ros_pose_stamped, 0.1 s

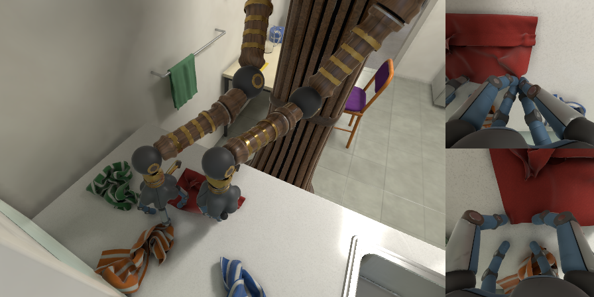R 752 -155 928, 0 0 -100, 61 80 0, 76, tips 0 -48 178, 48 0 179, 0 48 179, -48 0 179. L 673 35 983, 0 0 -100, -80 60 0, 0, tips 0 8 183, 15 -2 179, 3 -10 181, -8 -3 183. Camera 936 250 1701, -53 -40 -75, -61 79 0
right_pose: {position: {x: 0.7525, y: -0.1552, z: 0.9284}, orientation: {x: -0.319, y: -0.948, z: -0.001, w: 0.002}}
right_gripper: {position: 0.0761}
right_thumb: {thumb_x: 0.0000, thumb_y: -0.0479, thumb_z: 0.1785}
right_index: {index_x: 0.0479, index_y: 0.0003, index_z: 0.1788}
right_middle: {middle_x: -0.0004, middle_y: 0.0478, middle_z: 0.1789}
right_ring: {ring_x: -0.0475, ring_y: -0.0004, ring_z: 0.1787}
left_pose: {position: {x: 0.6732, y: 0.0351, z: 0.9835}, orientation: {x: -0.445, y: 0.896, z: 0.001, w: 0.001}}
left_gripper: {position: 0.0000}
left_thumb: {thumb_x: 0.0000, thumb_y: 0.0084, thumb_z: 0.1829}
left_index: {index_x: 0.0146, index_y: -0.0020, index_z: 0.1793}
left_middle: {middle_x: 0.0034, middle_y: -0.0099, middle_z: 0.1809}
left_ring: {ring_x: -0.0080, ring_y: -0.0026, ring_z: 0.1829}

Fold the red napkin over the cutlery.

right_pose: {position: {x: 0.7521, y: -0.1544, z: 0.9273}, orientation: {x: -0.319, y: -0.948, z: -0.001, w: 0.002}}
right_gripper: {position: 0.0732}
right_thumb: {thumb_x: 0.0000, thumb_y: -0.0459, thumb_z: 0.1785}
right_index: {index_x: 0.0449, index_y: 0.0004, index_z: 0.1787}
right_middle: {middle_x: -0.0004, middle_y: 0.0448, middle_z: 0.1789}
right_ring: {ring_x: -0.0455, ring_y: -0.0004, ring_z: 0.1787}
left_pose: {position: {x: 0.6735, y: 0.0351, z: 0.9834}, orientation: {x: -0.445, y: 0.896, z: 0.001, w: 0.000}}
left_thumb: {thumb_x: 0.0000, thumb_y: -0.0159, thumb_z: 0.1693}
left_index: {index_x: -0.0090, index_y: 0.0004, index_z: 0.1645}
left_middle: {middle_x: 0.0004, middle_y: 0.0180, middle_z: 0.1629}
left_ring: {ring_x: 0.0223, ring_y: -0.0001, ring_z: 0.1650}
